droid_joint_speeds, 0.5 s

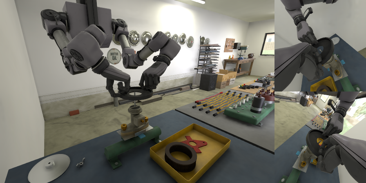R joints 41 -10 76 35 -104 -65, 590 -68 290, 0 9 -100, 10 99 9, 0, tips 15 38 108, 22 55 110, 5 44 63, -12 42 56, -28 40 51. L joints 40 -9 76 36 -104 -66, 590 75 289, 1 -9 -100, -10 99 -9, 0, tips 15 -40 108, 22 -56 110, 5 -45 63, -12 -43 56, -28 -40 51. Torso joints 668. Base. Camera 1035 -288 466, -79 53 -30, 56 83 -1

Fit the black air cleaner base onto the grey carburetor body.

[-0.05, 0.01, -0.13, -0.03, 0.14, -0.10, 1.00, 0.002, 0.002, -0.001, 0.000, -0.003, -0.002, 0.000, 0.000, 0.000, 0.000, 0.000, 0.000, 0.000, 0.002, 0.000, -0.05, 0.01, -0.14, -0.01, 0.14, -0.10, 1.00, 0.000, 0.000, 0.000, 0.000, 0.000, 0.000, 0.000, 0.000, 0.000, 0.000, 0.000, 0.000, 0.000, 0.000, 0.000, 0.000, 0.001, 0.000, 0.000]
